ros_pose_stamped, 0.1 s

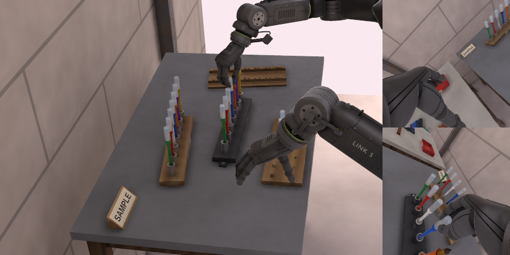R 551 -169 972, 1 6 -100, 66 75 5, 6, tips 13 32 104, 20 51 106, 5 49 105, -8 36 47, -19 35 42. L 364 437 1117, 0 0 -100, -100 0 0, 81, tips 13 10 103, 18 -89 104, 3 -90 105, -11 -90 102, -24 -88 86. Base. Camera 217 1435 1929, 23 -80 -56, -97 -22 -9
right_pose: {position: {x: 0.5512, y: -0.1687, z: 0.9725}, orientation: {x: -0.351, y: -0.936, z: -0.027, w: 0.007}}
right_gripper: {position: 0.0057}
right_thumb: {thumb_x: 0.0133, thumb_y: 0.0317, thumb_z: 0.1039}
right_index: {index_x: 0.0202, index_y: 0.0515, index_z: 0.1058}
right_middle: {middle_x: 0.0046, middle_y: 0.0486, middle_z: 0.1051}
right_ring: {ring_x: -0.0082, ring_y: 0.0362, ring_z: 0.0470}
right_little: {little_x: -0.0186, little_y: 0.0350, little_z: 0.0424}
left_pose: {position: {x: 0.3636, y: 0.4368, z: 1.1171}, orientation: {x: 0.707, y: -0.707, z: 0.000, w: 0.001}}
left_gripper: {position: 0.0806}
left_thumb: {thumb_x: 0.0126, thumb_y: 0.0104, thumb_z: 0.1033}
left_index: {index_x: 0.0177, index_y: -0.0891, index_z: 0.1042}
left_middle: {middle_x: 0.0034, middle_y: -0.0896, middle_z: 0.1052}
left_ring: {ring_x: -0.0105, ring_y: -0.0901, ring_z: 0.1021}
left_little: {little_x: -0.0236, little_y: -0.0879, little_z: 0.0857}
base: {forward: 0.0000, left: 0.0000, turn_left: 0.000}

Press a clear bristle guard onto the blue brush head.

right_pose: {position: {x: 0.5511, y: -0.1687, z: 0.9724}, orientation: {x: -0.351, y: -0.936, z: -0.027, w: 0.007}}
right_gripper: {position: 0.0000}
right_thumb: {thumb_x: 0.0139, thumb_y: 0.0491, thumb_z: 0.0971}
right_index: {index_x: 0.0174, index_y: 0.0385, index_z: 0.1013}
right_middle: {middle_x: 0.0042, middle_y: 0.0391, middle_z: 0.1005}
right_ring: {ring_x: -0.0083, ring_y: 0.0356, ring_z: 0.0466}
right_little: {little_x: -0.0183, little_y: 0.0350, little_z: 0.0428}
left_pose: {position: {x: 0.3634, y: 0.4369, z: 1.1170}, orientation: {x: 0.707, y: -0.707, z: 0.000, w: 0.001}}
base: {forward: 0.0000, left: -0.0001, turn_left: 0.000}
